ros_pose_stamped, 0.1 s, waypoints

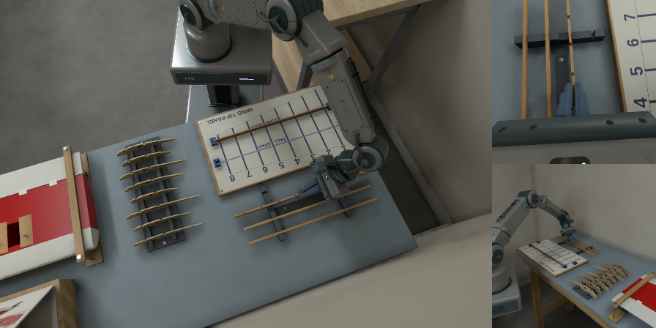R 594 303 31, 19 -54 -82, -94 -34 0, 3. Base. Camera 838 153 853, -37 -2 -93, -2 100 -1
pose: {position: {x: 0.5937, y: 0.3027, z: 0.0314}, orientation: {x: 0.780, y: -0.549, z: 0.247, w: 0.175}}
gripper: {position: 0.0027}
base: {forward: 0.0000, left: 0.0000, turn_left: 0.000}

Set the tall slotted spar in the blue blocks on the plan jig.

pose: {position: {x: 0.5817, y: 0.2979, z: 0.0655}, orientation: {x: 0.780, y: -0.549, z: 0.247, w: 0.174}}
gripper: {position: 0.0000}
base: {forward: -0.0001, left: 0.0000, turn_left: -0.001}
